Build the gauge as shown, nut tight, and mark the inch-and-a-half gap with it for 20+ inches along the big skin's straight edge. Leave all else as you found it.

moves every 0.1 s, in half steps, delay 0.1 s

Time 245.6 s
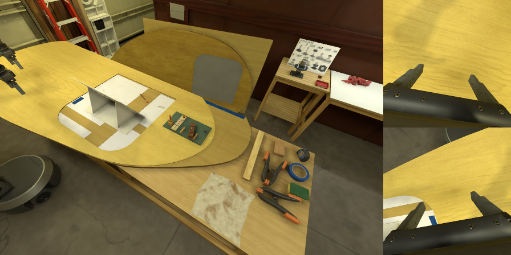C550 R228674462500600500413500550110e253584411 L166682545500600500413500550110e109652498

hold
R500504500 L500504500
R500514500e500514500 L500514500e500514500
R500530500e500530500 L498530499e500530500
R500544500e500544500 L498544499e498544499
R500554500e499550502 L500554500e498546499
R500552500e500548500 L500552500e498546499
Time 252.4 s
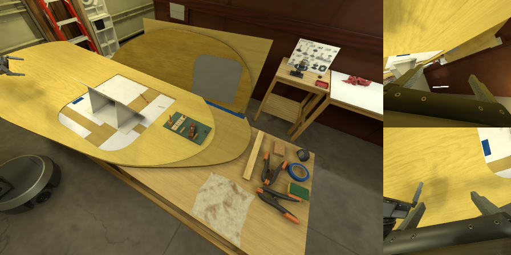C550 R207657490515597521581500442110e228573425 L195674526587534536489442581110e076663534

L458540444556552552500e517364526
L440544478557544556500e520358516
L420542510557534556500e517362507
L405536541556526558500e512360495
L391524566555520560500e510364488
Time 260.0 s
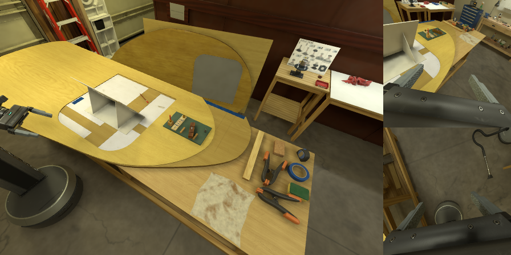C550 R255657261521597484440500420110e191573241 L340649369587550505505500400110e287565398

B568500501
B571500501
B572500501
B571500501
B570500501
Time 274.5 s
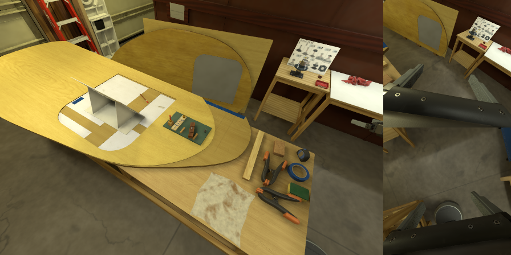C550 R845657310516597521580500440110e864573245 L737649395496550587600500505110e707565343

B574498497
B574498498
B574498500
B573498501
B572499502
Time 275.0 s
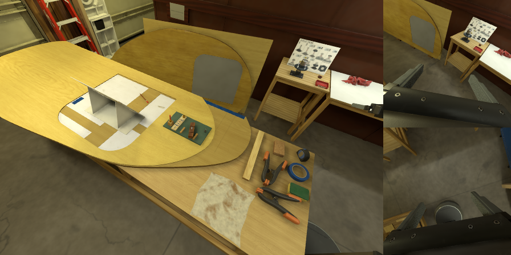C550 R866657342516597520579500439110e885573276 L759649428497550587600500504110e729565376

B570499502
B568499502
B565499501
B561499501
B557499501
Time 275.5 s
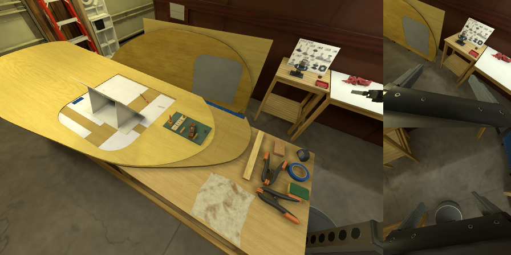C550 R886657373516597520579500439110e904573307 L779649459497550587600500504110e749565407

B552499502
B546499502
B541499502
B534499502
B528500502
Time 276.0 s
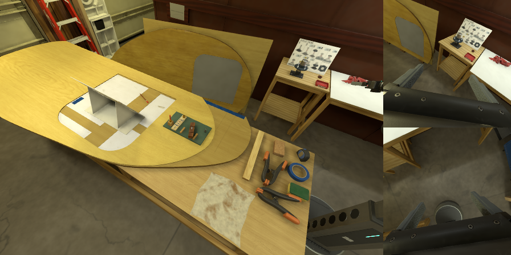C550 R901657395516597520579500438110e919573329 L794650481497550587600500503110e764565429

B521500503
B514500502
B507500501
B503500502
B505500506
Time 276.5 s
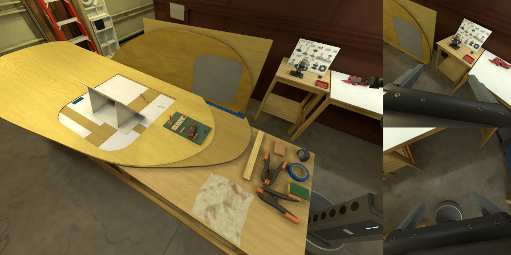C550 R906657404516597520579500439110e924573339 L799650490496550586600500504110e769565438

B511500512
B518500521
B523500531
L500506508 B528501539
R496500505 B533501547
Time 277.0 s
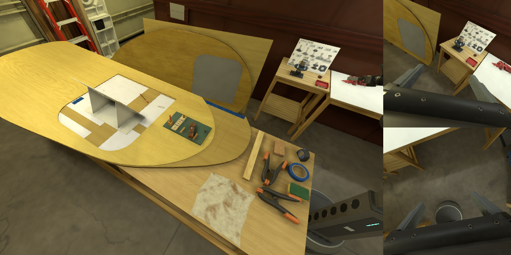C550 R904657418514597522583500444110e927573358 L792649497491550586599500511110e764565444

B539502553
L496500501 B543502559
R499502504 B547503565
B551503570
B556504575
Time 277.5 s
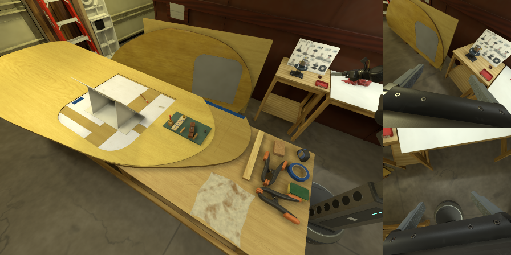C550 R892657459509597524593500462110e926573407 L766649512474550583595500530110e749565456

B559505577
B561505582
L496502501 B563505582
B564506583
B566506585
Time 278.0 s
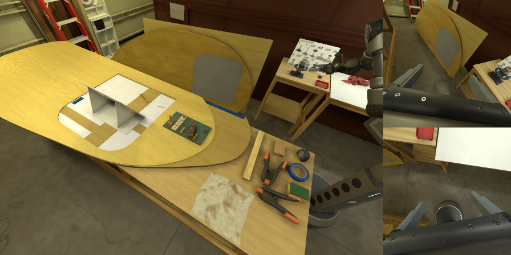C550 R865657506503597526599500487110e914573459 L729649525453550573584500554110e730565465

R496498499 B566506585
B566506583
B565506583
B566506583
B564506580
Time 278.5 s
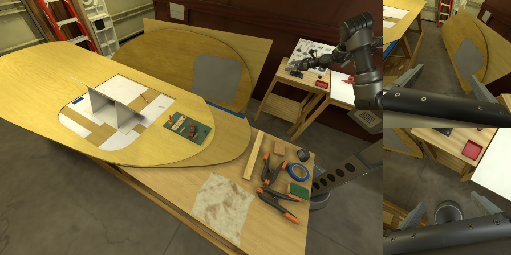C550 R817657552495597525598500519110e878573522 L682649527433550554563500578110e701565470

B561505576
B560505574
B556505570
B552504567
L501498496 B549504561
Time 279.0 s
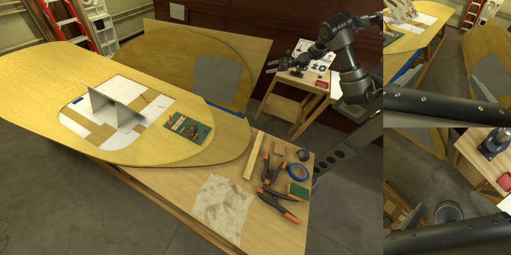C550 R762657579488597522588500547110e829573568 L640650516420550532538500593110e675565467

B546504557
B541503551
R502500499 B535503542
L504498499 B530502536
B525502529
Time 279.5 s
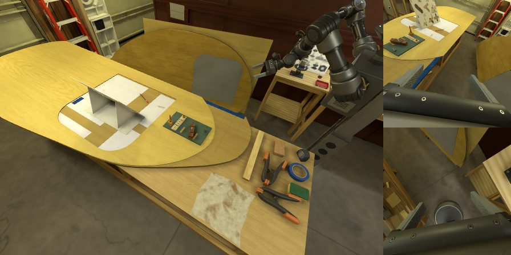C550 R718657587483597519576500565110e786573592 L612650500415550515517500599110e657565460

L504496499 B520501520
B515501514
R506498502 L503498503 B509501508
hold
B504501501
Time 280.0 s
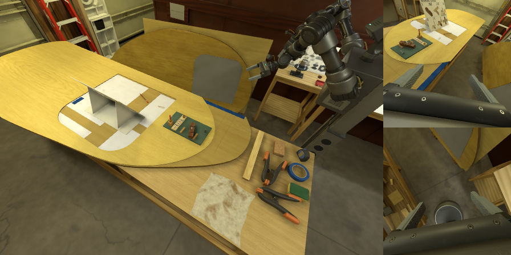C550 R701657589482597518571500571110e768573599 L602650494414550508509500600110e650565457

B510501502
R498500499 B519501501
B527501497
B534501493
B540500491
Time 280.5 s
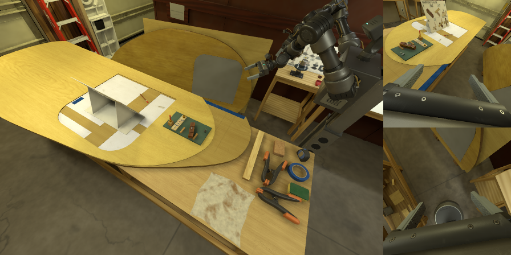C550 R694656591481596518569500572110e760573603 L597649494413550506507500600110e645565460

B547500489
B553499490
B557499491
B562499492
B566498493
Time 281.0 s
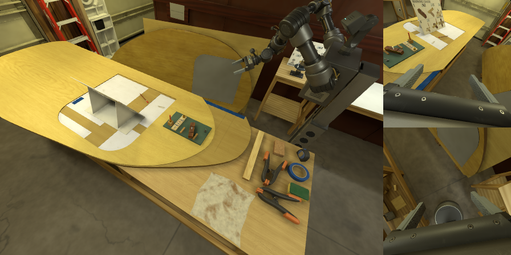C550 R672657610481597518570500572110e736573623 L574649513414550507507500600110e619565480

B569498493
B570498495
B573498498
B573498498
B572498500
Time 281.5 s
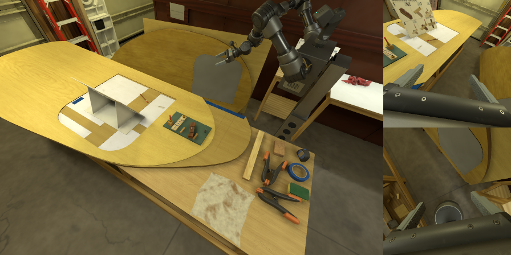C550 R647657632481597518571500571110e714573642 L548649537414550507509500600110e596565501

B573498501
B570499502
B567499503
B564499503
B560499502
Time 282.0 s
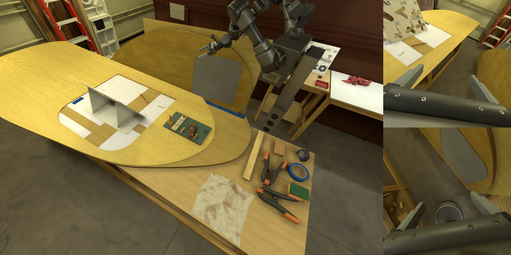C550 R618657657482597518571500571110e685573667 L519650562414550508509500600110e567565525

B555499502
B550499502
B543499502
B538499503
B530499503
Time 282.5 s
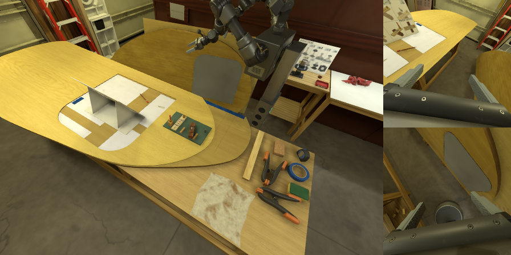C550 R594657676482597518571500570110e660573687 L495650581414550508509500600110e542565546

B523499503
B515499502
B508499501
B503499502
B502499505
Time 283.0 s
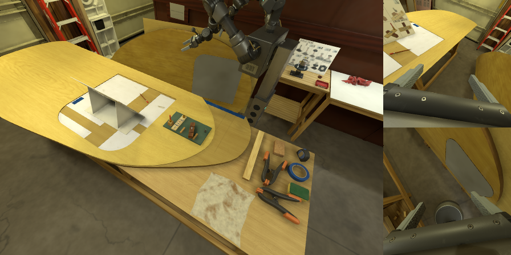C550 R587657682482597518570500571110e654573692 L488650586414550507508500600110e536565550

B503499511
B505499518
B508499526
R494502498 L496502499 B510500533
B512500540
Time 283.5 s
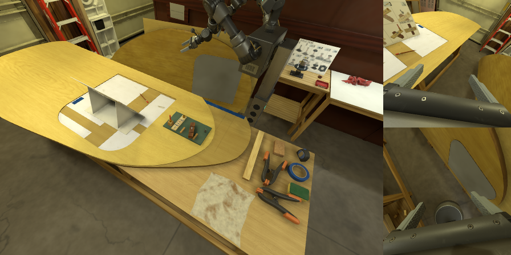C550 R580657679481597517567500574110e646573693 L486649579413550503504500600110e535565545

L499500496 B513500546
B515500552
B516500559
L499500498 B518501564
B519501569
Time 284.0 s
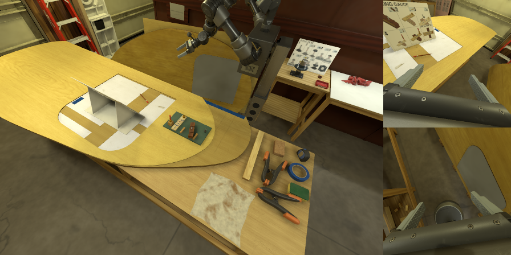C550 R555657669478597514554500584110e618573693 L479649555414550489487500599110e533565530

R499498498 B521501574
B522501578
R499498498 L501500498 B523502583
B524502587
B525502588
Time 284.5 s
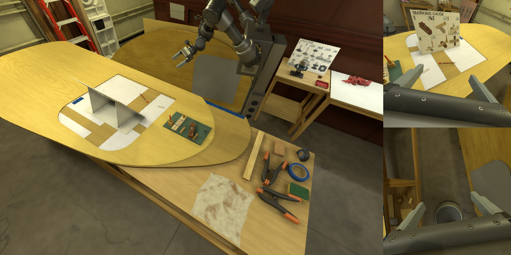C550 R521657646475597508531500595110e576573685 L476649516420550468463500593110e535565505

L501500496 B526502590
R501500498 B526503592
B526503592
B526503592
B526503591
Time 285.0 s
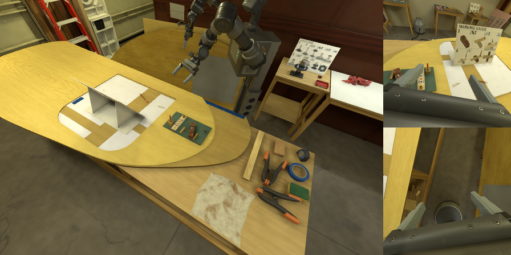C550 R489657607474597500500500600110e529573661 L487649470434550444436500577110e546565477

B526503590
B526503588
B526503587
B525503584
B524503581
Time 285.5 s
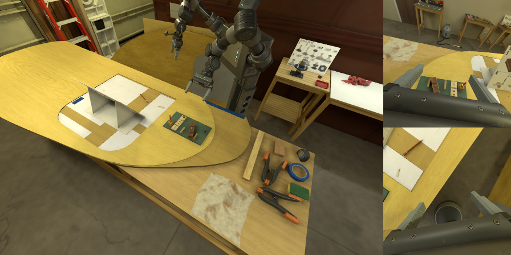C550 R470657558476597492468500595110e491573622 L513649427455550426415500552110e567565454

B524503578
B523503573
L499500502 B521502569
B520502566
B518502561
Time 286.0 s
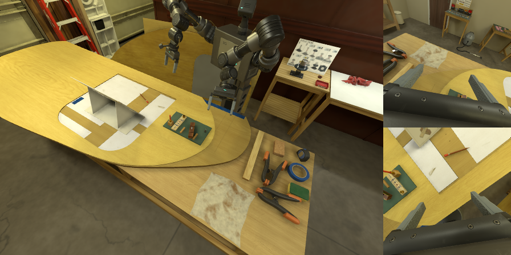C550 R468657511479597485442500582110e469573579 L546649398478550416403500525110e590565439

R501498504 B517502558
B516502552
B514502546
R499500502 B513502541
L498498501 B510502535
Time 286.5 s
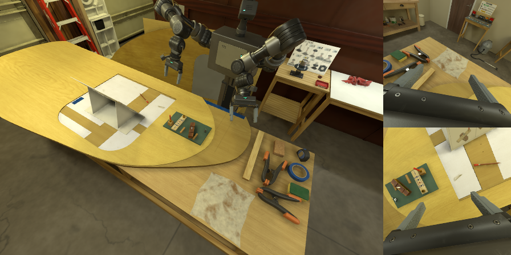C550 R475657476483597481425500567110e461573540 L576650383497550413400500503110e611565433

B509502529
B507501523
B505501518
R497500503 L498500501 B502501511
hold
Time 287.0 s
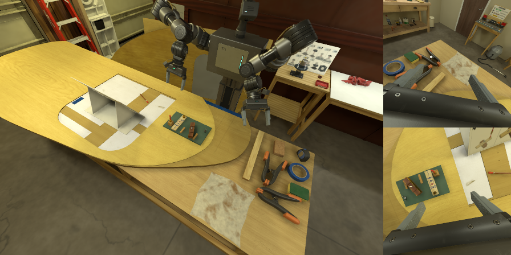C550 R480657463485597479420500560110e460573528 L588649379504550414400500495110e617565431

hold
hold
hold
hold
hold
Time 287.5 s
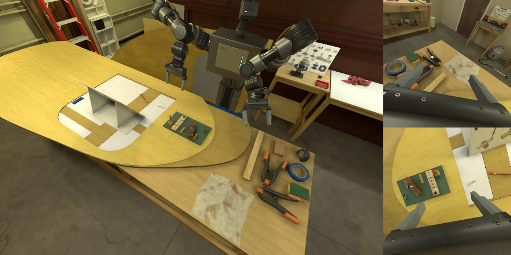C550 R480657463485597479420500559110e460573528 L589649379505550413400500494110e618565432

hold
hold
R504516495502500499460 B500500500
R510536486505498497460
R518566474508496494460
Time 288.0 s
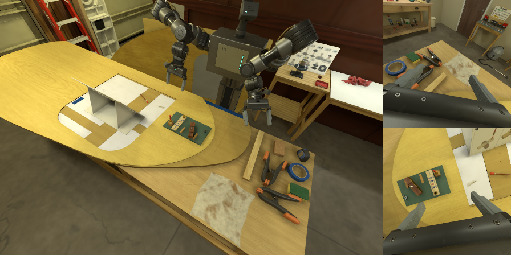C550 R480658462485597480420500559110e460573527 L589649379505550413400500494110e618565432

R525590464510494493460
R528606460513494491463
R528610460515494490500e521568423
R528610460515494490500
R528606460513494491500
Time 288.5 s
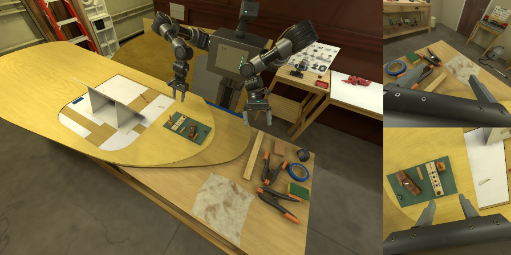C550 R486683453494599491417500555052e463591506 L589649379505550414400500494110e618565432

R527596464512494493500
R524584469510494493500
R517560478507496496500
R510540486503498497500
R506516493
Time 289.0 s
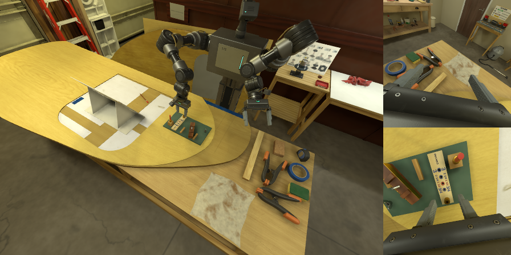C550 R492703445499600500414500552052e469604495 L589650379505550414400500494110e618565432

hold
R500498500500500500500
hold
R500500500
hold
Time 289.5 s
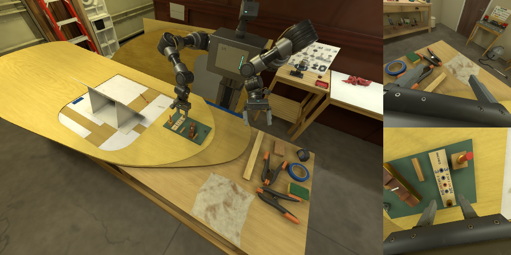C550 R492705444500600500414500551052e469606494 L589649379505550414400500494110e618565432

hold
R499510502
R499522502
R498538501
R498546499
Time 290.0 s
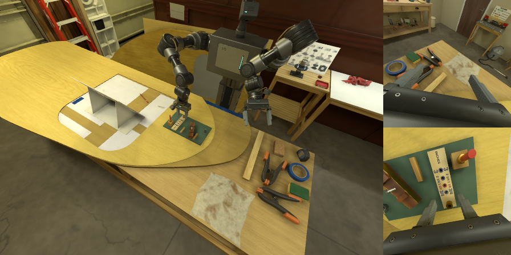C550 R492708445500600500414500551052e469608494 L589649379505550414400500494110e618565432

R500540500
R500526500
hold
hold
hold
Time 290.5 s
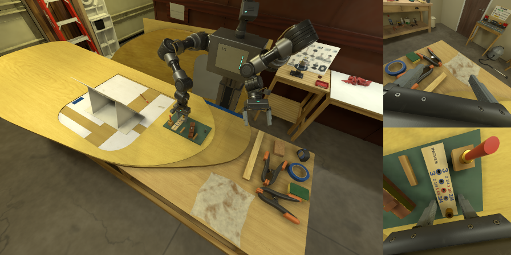C550 R492715444500600500414500551052e469613492 L589649379505550414400500494110e618565432

R500500500500500500473
hold
hold
hold
hold
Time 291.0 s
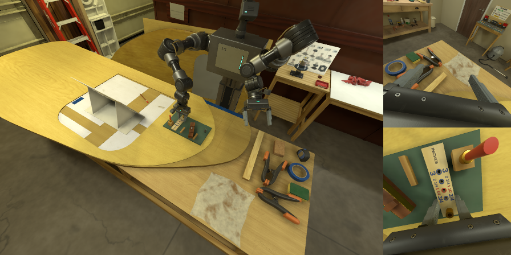C550 R492715444500600500414500551037e469613492 L589649379505550414400500494110e618565432

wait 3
R502482501
R502460499500498500500e503468505
R502428494500488500500e508442509
R505412489500470500500
R514432475500440500500
R519466462500412500500
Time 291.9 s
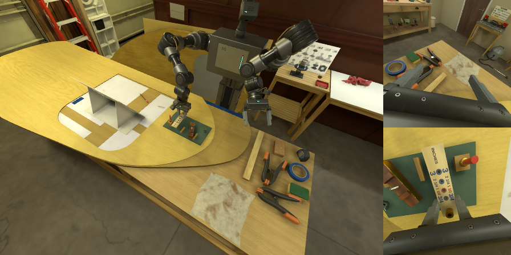C550 R492703443500600500410500543037e471604494 L589649379505550414400500494110e618565432

R520494454500398500500
R518498451500392500500e546504472
R518502453500392500500e542516471
R519500456500394500500e541518473
R520500454498392499500e545514474
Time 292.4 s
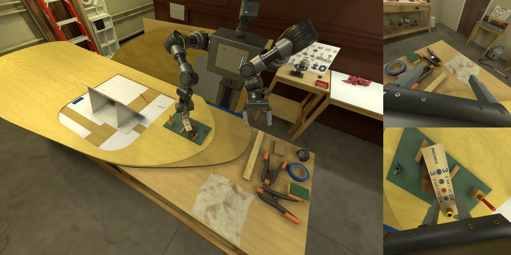C550 R497699432500600501408500462037e482601487 L589650379505550414400500494110e618565432

R519502456498394499500e545520474
R518506459500402500500e540528476
R517508463500416500500e535532479
R512508474499438502500e530524484
R506508485499462502500e519512491
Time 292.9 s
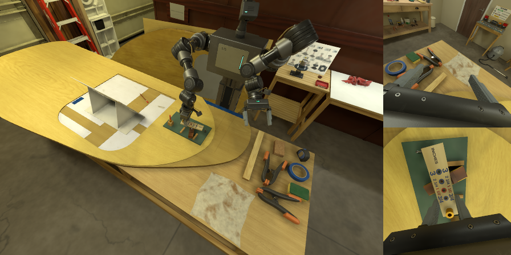C550 R501700422500600500469500405037e492607480 L589649379505550414400500494110e618565432

R502504494500480500500
R501500498
hold
hold
hold
hold
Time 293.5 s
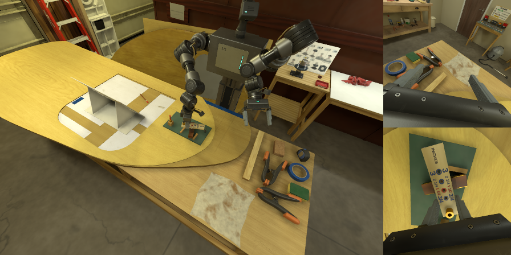C550 R502701419500600500487500401037e495609479 L589649379505550414400500494110e618565432

hold
R500502500
R499506502498502499500
R499510502
R499510502
R500510500
R500512500
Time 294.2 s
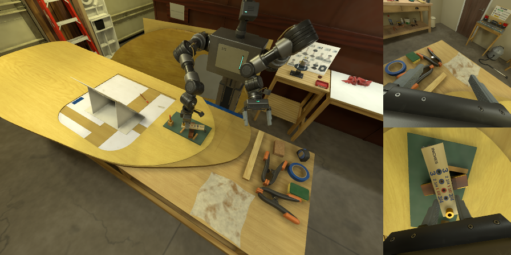C550 R502703420500600500486500401037e494610479 L589649379505550414400500494110e618565432

R500512500
R500512500
R500510500
R499512502e499516498
R499512502e497522497
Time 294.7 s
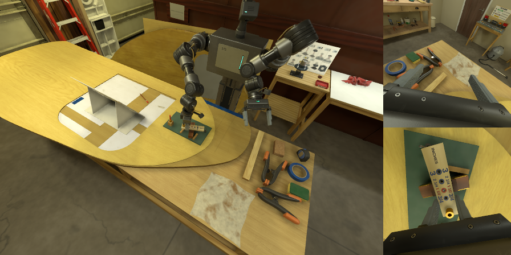C550 R502705420500600499486500401037e494612479 L589649379505550414400500494110e618565432

R499512502e499516498
R498508499e501510498
Re502504499
hold
hold
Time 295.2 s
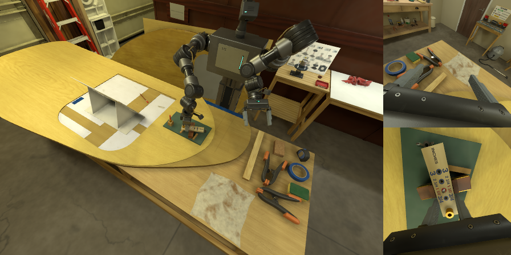C550 R502708420500600500486500401037e494615478 L589649379505550414400500494110e618565432

R501500502500510500500
R503498505500520500500
R504498507500528500500
R504500509500532500500
R504500509500536500500
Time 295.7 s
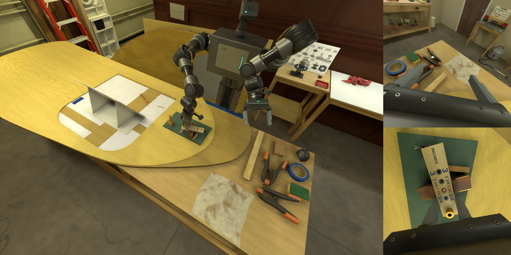C550 R502708420500600500475500403037e493615479 L589649379505550414400500494110e618565432

R504500507500536500500
R504500507500536500500
R504500507500534500500
R502500507502528501500
R503502505500522500500
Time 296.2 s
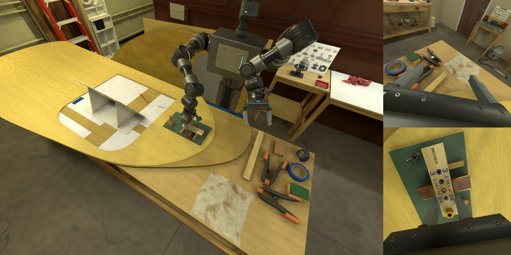C550 R503707422500600499447499415037e490617480 L589649379505550414400500494110e618565432

R501502504500512500500
hold
hold
hold
R500498500500500500513
hold
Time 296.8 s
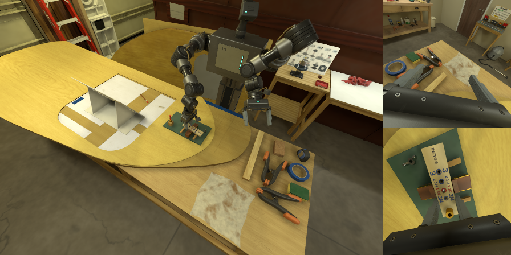C550 R503708423500600500439500421037e489617480 L589649379505550414400500494110e618565432

hold
hold
hold
hold
R502490501 L491506502500510500460
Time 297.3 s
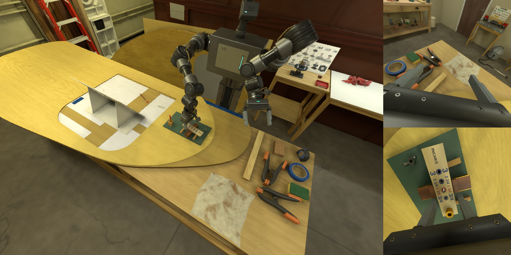C550 R503708423500600500439500421050e489617480 L589649379505550414400500494110e618565432

R502470501 L472518504498528499460
R509460498500512500478 L458530507498544499460
R522468496500528500500 L452536507500550500461
R535480496500540500500 L452538509499552502500
R539486495500544500500e525490493 L452538509499552502500e624584438
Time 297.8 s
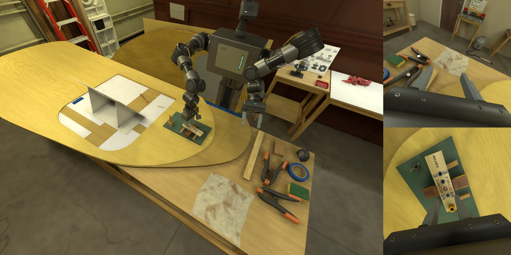C550 R506701423500600500430500429029e490614480 L581655381480550415403500523059e625570426

R538486497502546501500e527488493 L449536512499554502500e659624432
R538494497500546500500e529492492 L453532511498552501500e673650444
R539504495500548500500e528498491 L457530510497550503500
R539510495500548500500e528512489 L457528510497550503500
R538510497500548500500e528514489 L454526514497550503500
